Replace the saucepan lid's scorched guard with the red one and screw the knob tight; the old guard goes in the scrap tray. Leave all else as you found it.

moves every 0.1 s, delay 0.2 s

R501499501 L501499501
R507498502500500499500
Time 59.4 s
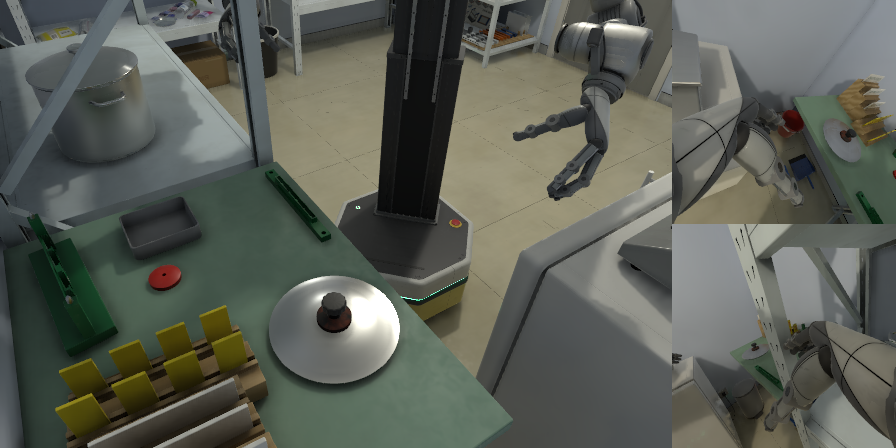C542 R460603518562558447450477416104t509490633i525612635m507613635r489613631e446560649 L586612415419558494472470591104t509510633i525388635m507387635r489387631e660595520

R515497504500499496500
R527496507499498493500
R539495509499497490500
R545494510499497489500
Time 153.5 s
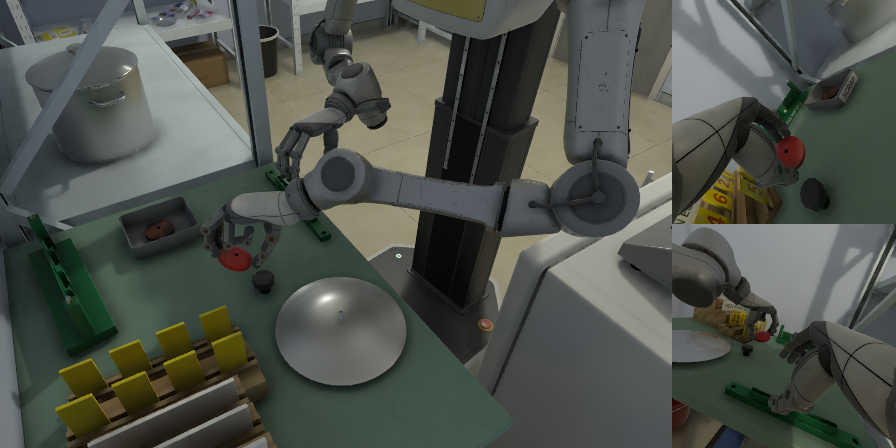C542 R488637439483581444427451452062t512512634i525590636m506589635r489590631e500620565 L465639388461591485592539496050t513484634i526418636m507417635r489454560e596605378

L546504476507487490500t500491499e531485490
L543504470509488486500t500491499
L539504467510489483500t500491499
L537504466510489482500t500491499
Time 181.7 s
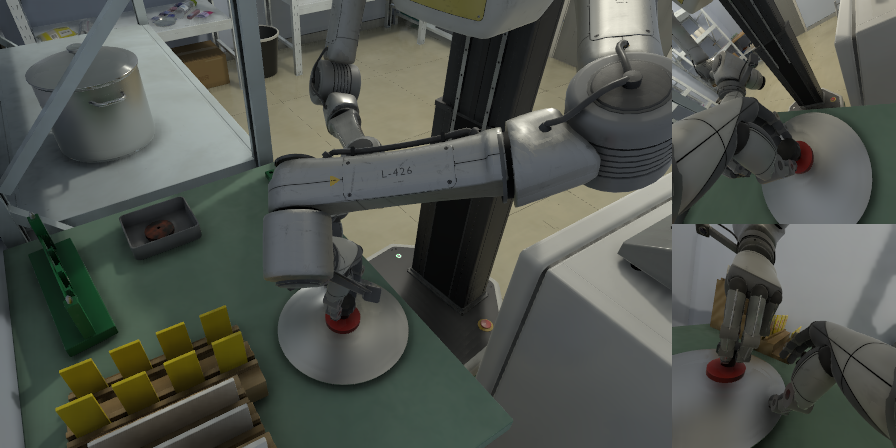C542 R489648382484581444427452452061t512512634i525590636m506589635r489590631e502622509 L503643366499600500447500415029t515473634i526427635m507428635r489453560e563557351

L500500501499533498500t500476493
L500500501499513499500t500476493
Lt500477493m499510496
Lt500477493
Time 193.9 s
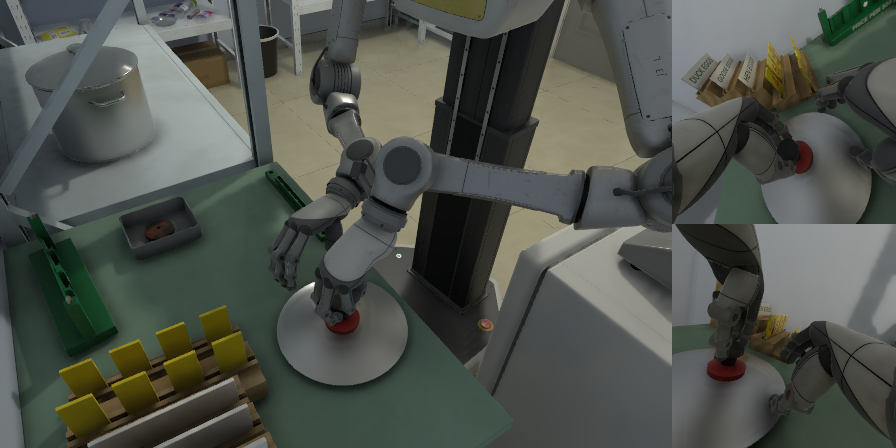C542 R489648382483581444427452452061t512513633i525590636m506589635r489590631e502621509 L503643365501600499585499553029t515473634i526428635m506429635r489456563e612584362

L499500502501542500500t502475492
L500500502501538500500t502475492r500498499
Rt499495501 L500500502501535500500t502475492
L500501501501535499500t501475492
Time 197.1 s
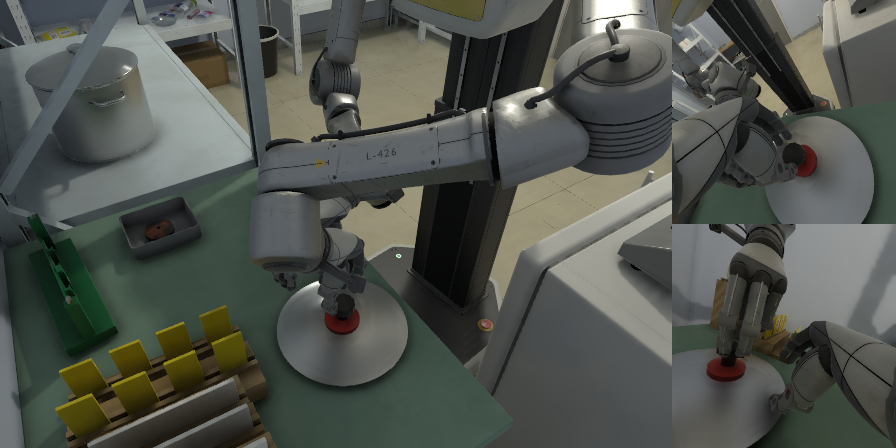C542 R489648382483581444427452452060t512513634i525590636m506589635r489590631e502622509 L503639366501600499475499403044t513481634i526420636m506421635r489455563e573550347

L500499500500441502500
L500499499500445502500e541485496
L501499500500453502500r500500501
L500498501500460502500e530502502
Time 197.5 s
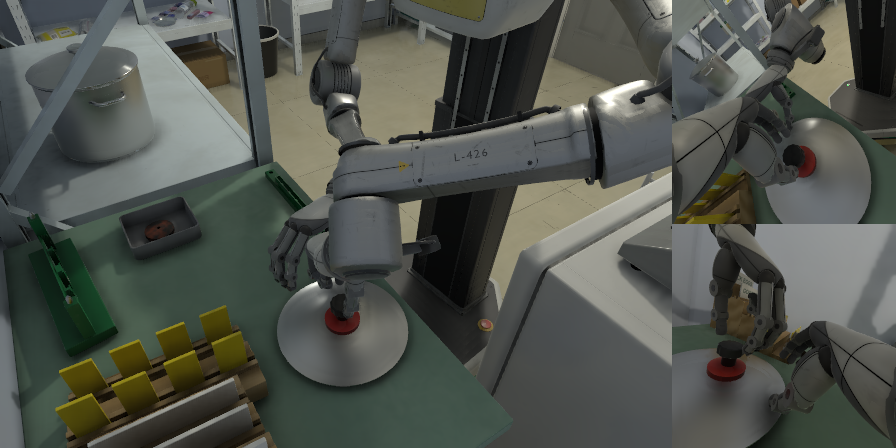C542 R489648382484581444427452452061t512513634i525590636m506589635r489590631e502622509 L503638365502600499556498417047t513481634i526418636m506418635r489456570e592545344

L500499503500462502500e539532510
L501500503500459502500
L501500502499456501500
L500499501499451501500
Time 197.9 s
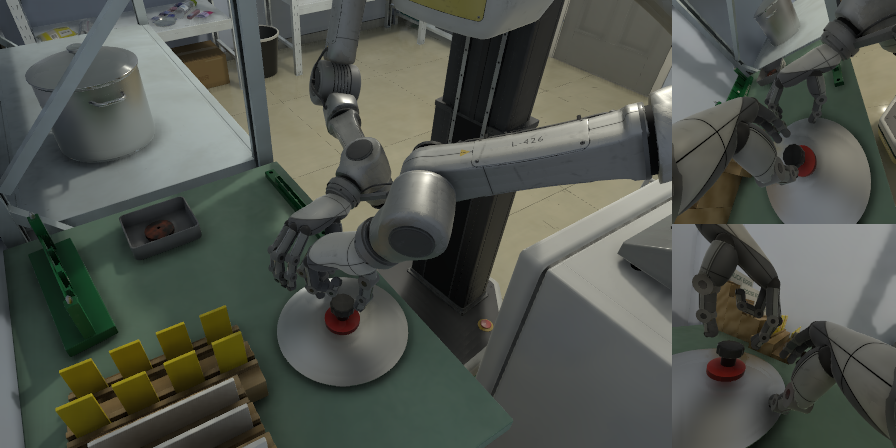C542 R489648382484581444427452452061t512513634i525590636m506589635r489590631e502622509 L503638365502600500593498464047t513481634i526418636m506418635r489457571e606554347

L500499501498445502500
L500499500498442502500
L500499500498441501500
L501503501498445500500
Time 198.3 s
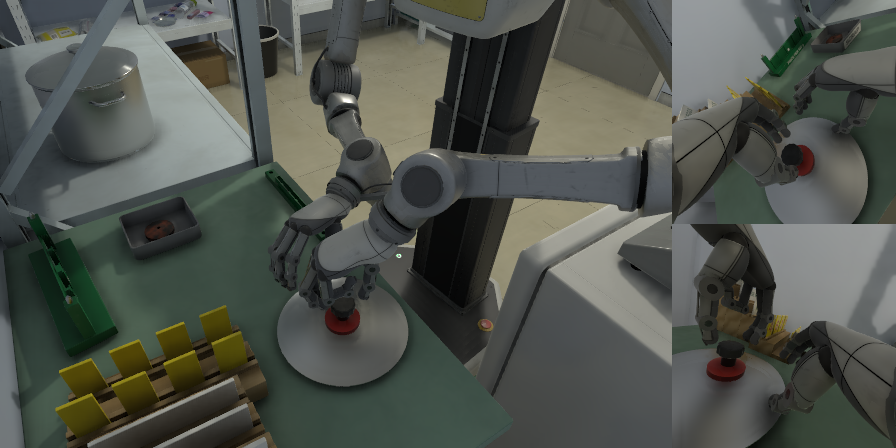C542 R489648382484581444427452452061t512513634i525590636m506589635r489590631e502622509 L503638365501600501593499537047t513481634i526418636m506418635r489457571e612580359

Rt499491500 L501507501498450500500
L501509501498462499500
L501510502498474499500e476521518
L501508501499486499500
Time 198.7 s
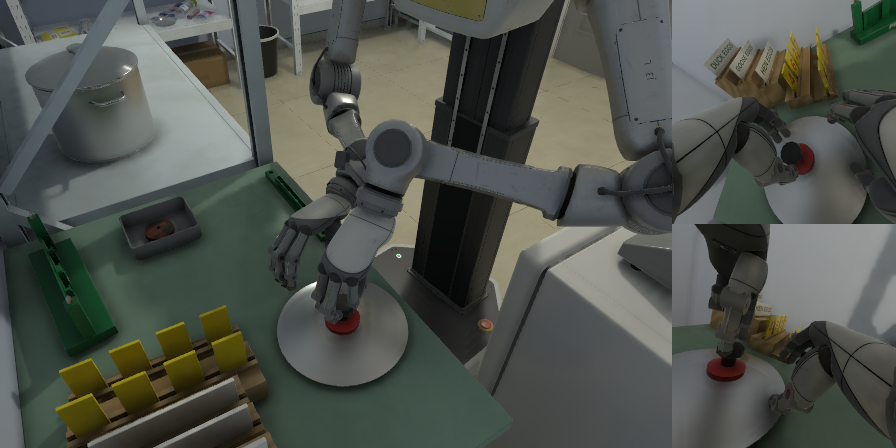C542 R489648382484581444427452452061t512513634i525590636m506589635r489590631e502622509 L503640365499600501542499591047t513481634i526418636m506418635r489457571e600599373

L500503501
L500500501499499499500
hold
Lt500499500i500502500
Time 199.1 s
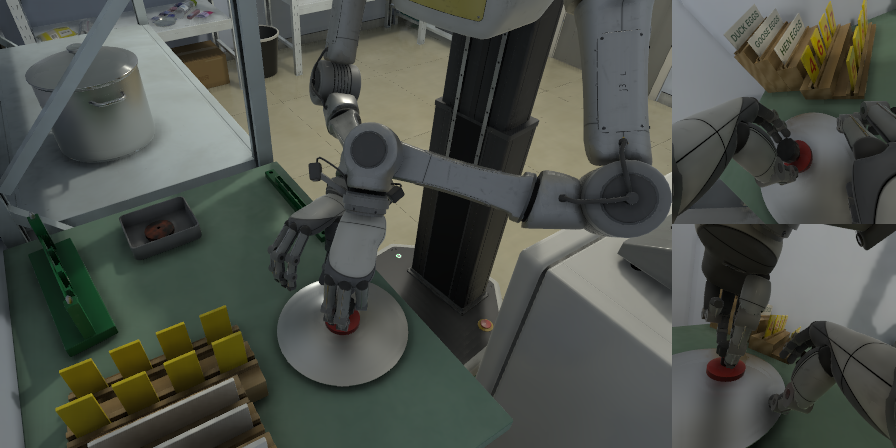C542 R489648382483581444427452452061t512513634i525590636m506589635r489590631e502622509 L503643365500600500526500597047t513481634i526418636m506418635r489457571e597602375

Lt501496500i500505500m500504500
L501499500t501495500i500506500m500505500
L501499499t501495500i500506500m500505500
Rt499491499 Lt501496500i500506500m500505500
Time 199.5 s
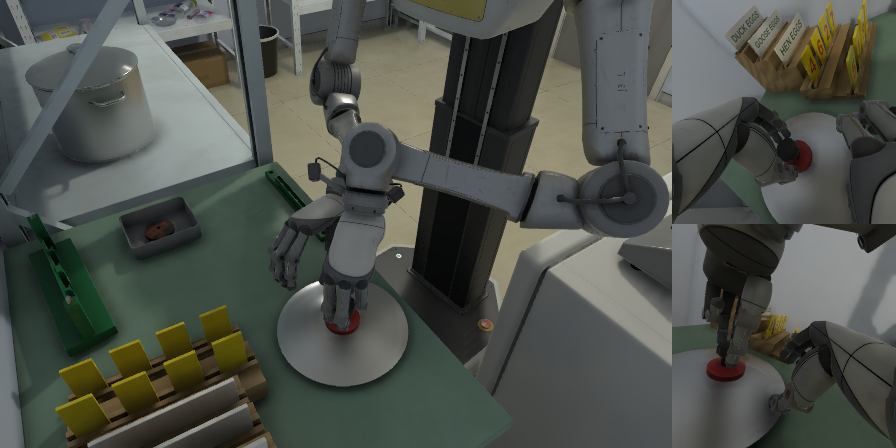C542 R489648382483581444427452452061t512513634i525590636m506589635r489590631e502622509 L503643365501600500525500597041t514479634i526422636m506421635r489457571e597602375

Lt501496500i499506500m500505500
Lt500501500i499501500m500505500
Lm500505500
L500500502t500497500i500505499m500501500
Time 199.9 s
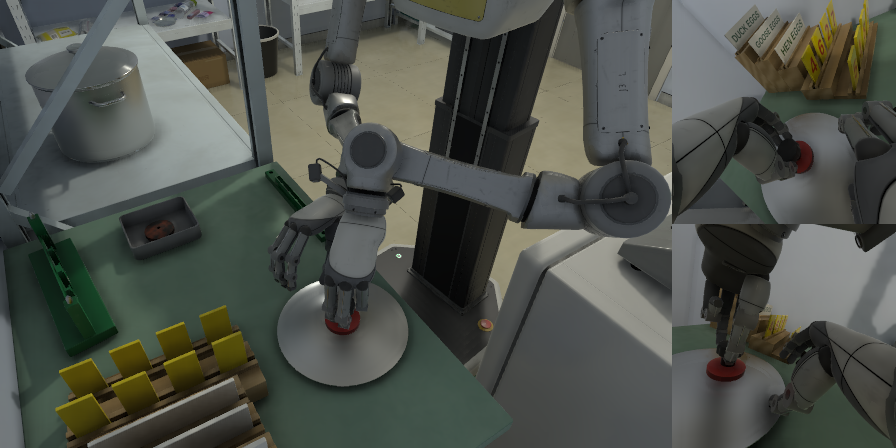C542 R489648382483581444427452452062t512512633i525590636m506589635r489590631e502622509 L504643365501600500525500597032t514475634i526426636m506427635r489457571e597602375

Rt499493500 L500500502500502501500t501486498i499510498m500505498r500500498
L500500502500505501500t502479495i499512497m500508496r500500497
Rt499494501 L500500501500513500500t502478494i498513496m500509496r500500497
Rt499495501 L499500501500522500500t502479494r500500497
Rt499495500 L499501501500534500500t502479494m500509497r500500497e526472477
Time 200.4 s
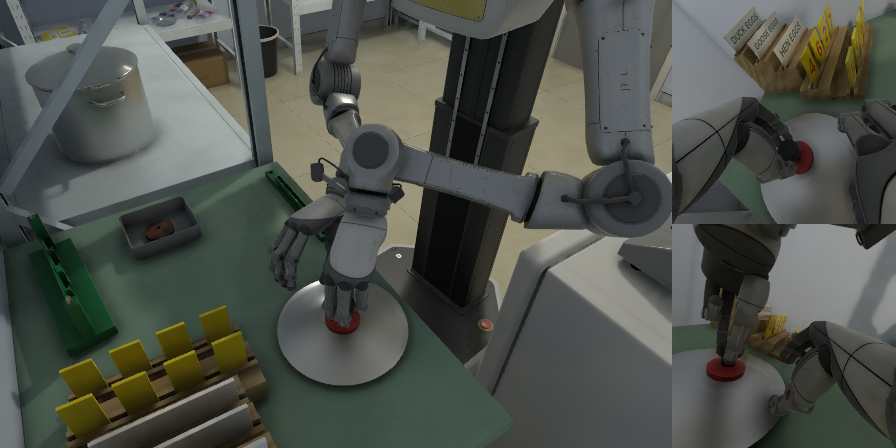C542 R489648382483581444427452452062t512512633i525590636m506589635r489590631e502622509 L503643365500600499531501595029t515474634i526428636m506429635r489457569e599600374

Rt499495500 L499501501501546500500t502477493i498514496m500510496r500500497
L499501501501553500500t502475493i498515496m500511496r500499497
L499501502501555500500t502475493r500499497
L499500502501551500500t502475492r500499497e506445469
